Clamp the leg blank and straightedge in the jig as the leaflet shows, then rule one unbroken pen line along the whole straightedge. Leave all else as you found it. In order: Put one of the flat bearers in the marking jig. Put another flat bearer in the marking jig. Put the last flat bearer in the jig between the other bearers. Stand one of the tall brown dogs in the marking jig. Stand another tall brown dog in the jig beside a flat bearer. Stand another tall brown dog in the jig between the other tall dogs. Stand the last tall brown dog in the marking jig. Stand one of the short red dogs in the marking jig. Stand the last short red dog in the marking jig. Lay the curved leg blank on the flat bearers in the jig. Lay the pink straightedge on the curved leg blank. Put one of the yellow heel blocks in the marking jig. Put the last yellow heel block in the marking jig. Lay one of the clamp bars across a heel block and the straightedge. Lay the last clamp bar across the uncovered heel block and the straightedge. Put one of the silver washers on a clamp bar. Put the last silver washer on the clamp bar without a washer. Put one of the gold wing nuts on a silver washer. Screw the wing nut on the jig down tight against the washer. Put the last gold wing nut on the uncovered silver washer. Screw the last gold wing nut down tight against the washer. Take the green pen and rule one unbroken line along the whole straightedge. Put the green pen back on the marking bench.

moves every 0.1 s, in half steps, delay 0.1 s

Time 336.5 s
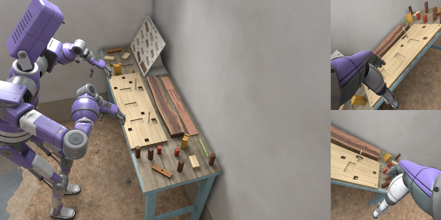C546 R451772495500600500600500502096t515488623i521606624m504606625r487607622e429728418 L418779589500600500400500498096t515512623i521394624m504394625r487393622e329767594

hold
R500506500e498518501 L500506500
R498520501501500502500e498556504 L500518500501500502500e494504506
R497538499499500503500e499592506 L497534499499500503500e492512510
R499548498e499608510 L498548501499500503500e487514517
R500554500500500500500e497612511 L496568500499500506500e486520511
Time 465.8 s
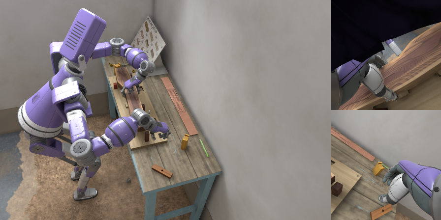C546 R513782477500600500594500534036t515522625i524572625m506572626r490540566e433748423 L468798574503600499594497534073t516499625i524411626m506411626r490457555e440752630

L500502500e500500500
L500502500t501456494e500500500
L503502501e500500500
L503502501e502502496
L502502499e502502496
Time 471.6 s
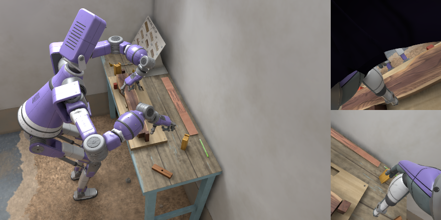C546 R518789499500600500594500534096t515490624i524603625m506603625r490540566e449745431 L467788579504600499588497546093t515507624i523399626m507399626r490459566e437747636

R524536605 L488456542499460503500
R524538605 L489476544498458501500
R524534605e573494573 L488488545500458500500
R523534603 L488496542500460500500
R523534603 L488500542498460501500e446496542
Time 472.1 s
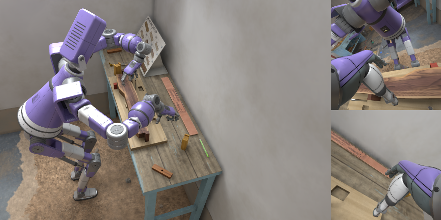C546 R525798526500600500594500534096t515490624i524603625m506603625r490540566e469744449 L464781590503600500566498575093t515507624i523399626m507399626r490459566e425745648

R523536606 L489500544498458501500
R524536605 L488500545501458502500
R523536603 L487502543501460502500
R523536603 L488500542500460500500
R523534603 L489500544498458501500
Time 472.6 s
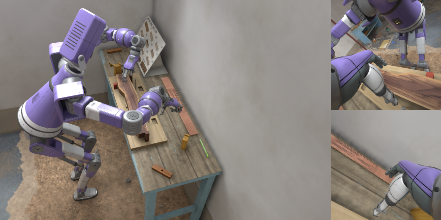C546 R531808553499600500594501534096t515490624i524603625m506603625r490540566e482748474 L461781601502600501534498594093t515507624i523399626m507399626r490459566e410745658

R523534603e521518602 L489500544498458501500
R524534605e514518611 L488500545500460500500
R524534600e506522609 L487500543500460500500
R522532590e498524600 L487500543500458500500
R518524571e493520580 L488500542500460500500
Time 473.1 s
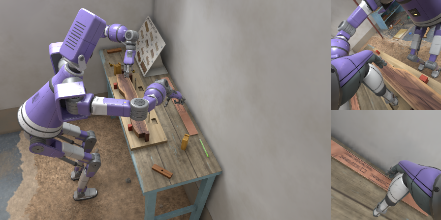C546 R537817579499600500594501534096t515490624i524603625m506603625r490540566e485754501 L458782612501600501498499600093t515507624i523399626m507399626r490459566e394746664

R514518553 L488498542500460500500
R510510531 L488500542500460500500
R505506516 L488500545500458500500
L488500545498458501500
L488500542500460500500
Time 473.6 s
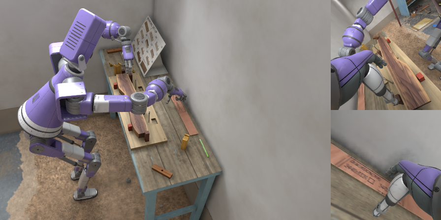C546 R539819587500600500594500534096t515490624i524603625m506603625r490540566e484756511 L455781624501600501462499592093t515507624i523399626m507399626r490459566e380746666

L488500542500458500500
L488500542499458498500
L488500545499458498500
L488500545500460500500
L489500544500460500500
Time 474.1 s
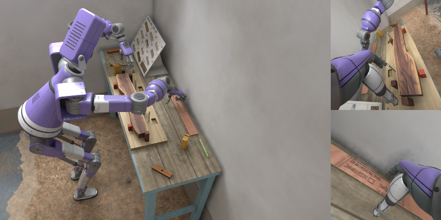C546 R539819587500600500594500534096t515490624i524603625m506603625r490540566e484756511 L452781635501600501431500572093t515507624i523399626m507399626r490459566e366746666

L488500542500460500500
L488500542500458500500
L487500543500458500500
L487500543500460500500
L488500545500460500500
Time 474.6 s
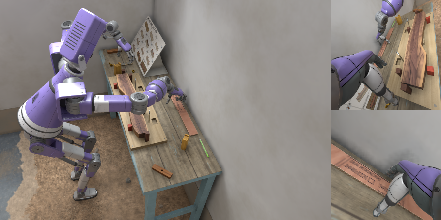C546 R540819587500600500594500534096t515490624i524603625m506603625r490540566e484756511 L449781646500600501409500542093t515507624i523399626m507399626r490459566e356746664

L488500542500460500500
L489500544500458500500
L488500542499458498500
L489500544499458498500
L487500543500460500500
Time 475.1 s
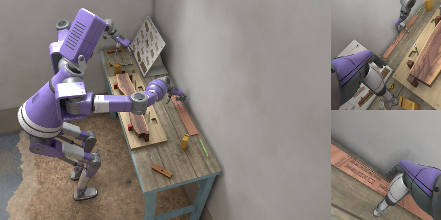C546 R540819587500600500594500534096t515490624i524603625m506603625r490540566e484756511 L447781658501600500400501506093t515507624i523399626m507399626r490459566e349746662

L488500542501460502500
L488500542500460500500
L491500539500464500500e492506498
L492500533502470499500
L493500523502478499500
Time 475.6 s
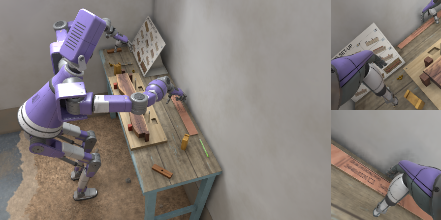C546 R539819587500600500594500534096t515490624i524603625m506603625r490540566e484757511 L444782668501600500404501473093t515507624i523399626m507399626r490459566e347746661

L495498515500484500500
hold
hold
hold
R500504500 L500500500
R501508502
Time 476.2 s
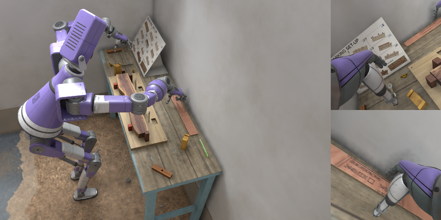C546 R540819587500600500594500534096t515490624i524603625m506603625r490540566e484757511 L443781670501600500406501467093t515507624i523399626m507399626r490459566e346746661

R504512502
R504512502
R501510502
R501510502
R501512502
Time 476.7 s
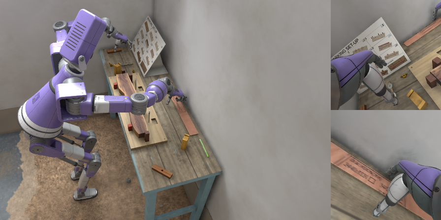C546 R540822587500600500594500534096t515490624i524603625m506603625r490540566e484758512 L443781670501600500406501467093t515507624i523399626m507399626r490459566e346746661

R501514502
R498514501
R499512498
R500512500
R502512499e497500507
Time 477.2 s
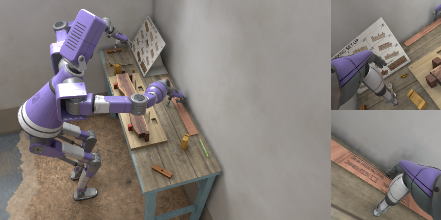C546 R540825587500600500594500534096t515490624i524603625m506603625r490540566e483760513 L443781670501600500406501467093t515507624i523399626m507399626r490459566e346746661

R500512500 Le498500501
R500500500
Rm501501501
hold
hold
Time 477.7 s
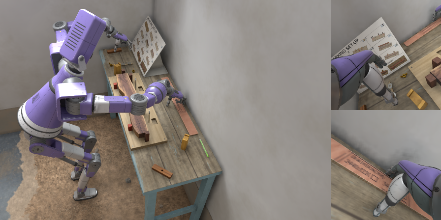C546 R540826587500600500594500534096t515490624i524603625m506603625r490540566e483760513 L443781670501600500406501467093t515507624i523399626m507399626r490459566e346746661

hold
hold
Rt500506501i500496501m500497500
Rt500507501i500495501m500496500
Rt499506500i500496500m500496500
Rt499504500i500497500m500495500
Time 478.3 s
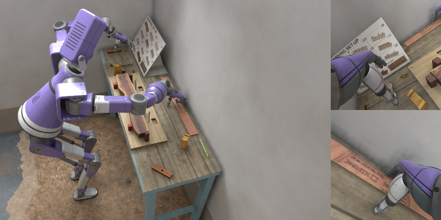C546 R540826587500600500594500534088t515497625i524599626m506601625r490540566e483760513 L443781670501600500406501467093t515507624i523399626m507399626r490459566e346746661

Rt500504500i500502500m500495500
Rt500505500i500503500m500495500
Rm500495500
Rt500504500i500501500m500499500
Rt500504500
Rt500504500i500501500
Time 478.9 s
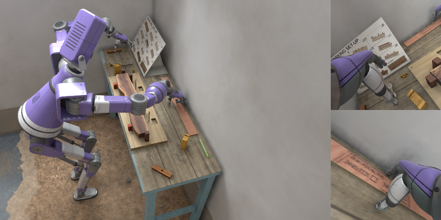C546 R540826587500600500594500534080t515505625i524602626m506597625r490540566e483760513 L443781670501600500406501467093t515507624i523399626m507399626r490459566e346746661

Rt500504500i500502500
Rt500504500
Rt500504500
hold
Rt500503500
Rt500503500
Rt500503500
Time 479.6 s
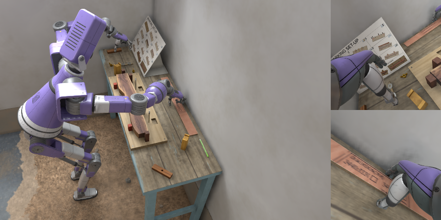C546 R540826587500600500594500534074t515511625i524604625m506597625r490540566e483760513 L443781670501600500406501467093t515507624i523399626m507399626r490459566e346746661

Rt500503500
Rt500503500
Rt500503500
hold
Rt500501500i500496501m500498500
Rt501515498i499489502m500491500r500500498
Rt502528494i499483503m500484499r500500497
R500496500t502532492i499483503m500482499r500500497
R497480499t502522494r500500497
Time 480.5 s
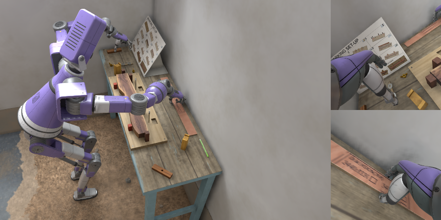C546 R540825587500600500594500534051t516526623i523592627m506591625r490540563e483760513 L443781670501600500406501467093t515507624i523399626m507399626r490459566e346746661

R499454498t502526492i499483499m499479497r500500497
R500424500t502527491i500483498r500500497
R496402500t502529490r500501497
R487390498i500486499r500501497
R475386494
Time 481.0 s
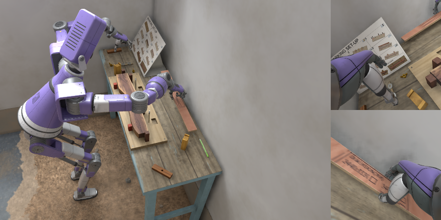C546 R539807587500600500594500534050t516524624i523589626m506589625r490541558e485751509 L444781670501600500406501467093t515507624i523399626m507399626r490459566e346746661

R459386490e504434472
R442398486t501530489m500482497r500501499
R424414483
R409432481
R395450478e496462463
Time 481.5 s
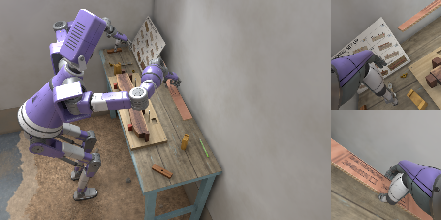C546 R523782583501600500594499534050t516524624i523589626m506589625r490542556e485737500 L444781670501600500406500467093t515507624i523399626m507399626r490459566e346746661

R390470474e495468465
R387486473
R384498475
R382508476
R382518476e498490501
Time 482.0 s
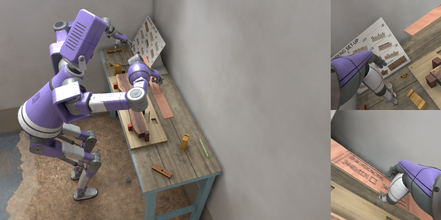C546 R494779577501600500594499534050t516524624i523589626m506589625r490542556e484733494 L444781670501600500406501467093t515507624i523399626m507399626r490459566e346747661

R387532476
R398544478
R419562482
R443566488
R472556493
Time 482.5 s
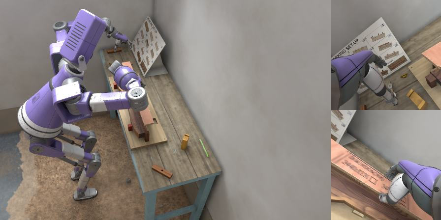C546 R471791572501600500594499534050t516524624i523589626m506589625r490542556e485737498 L443781670501600500406501467093t515507624i523399626m507399626r490459566e346746661

R487538498e502518511
R497518499e501504502
hold
hold
R500500500
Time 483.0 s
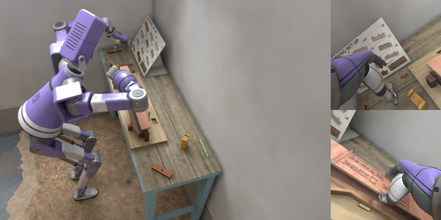C546 R469796572500600500594500534050t516524624i523589626m506589625r490542556e485739499 L443781670501600500406501467093t515507624i523399626m507399626r490459566e346747661

R500500500
R498504501498500501500
R497508499
R497510499497500502500
R497510499
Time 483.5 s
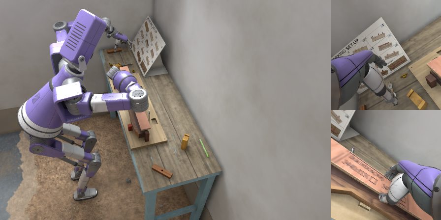C546 R469798572499600499594501534050t516524624i523589626m506589625r490542556e485740500 L443781670501600500406501467093t515507624i523399626m507399626r490459566e346747661

R497510499497500499500
R497510499497500499500
R497508499497500502500
R497508499
R498510501
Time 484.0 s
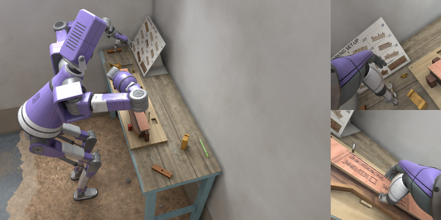C546 R468801572498600496594503534050t516524624i523589626m506589625r490542556e485741501 L443781670501600500406501467093t515507624i523399626m507399626r490459566e346747661

R498510501
R500510500
R500510500
R502510499
R503510501
